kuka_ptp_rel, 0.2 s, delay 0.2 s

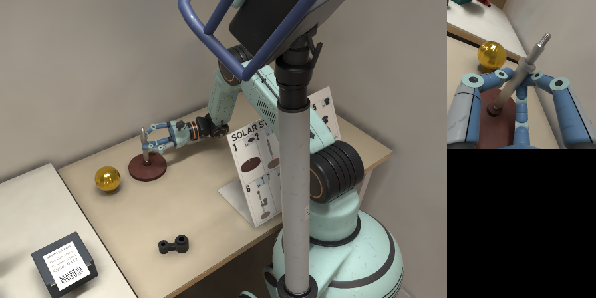R joints 15 57 94 102 86 -73, 568 79 110, 47 88 -4, 88 -47 4, 10, tips 0 -22 146, 6 6 142, -8 5 142. Torso joints 220. Base. Camera -309 697 1020, 49 -56 -67, -75 -66 2

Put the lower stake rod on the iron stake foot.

PTP_REL {A1 0.00, A2 0.15, A3 -0.11, A4 0.00, A5 0.01, A6 -0.04}
GRIP(0.0)
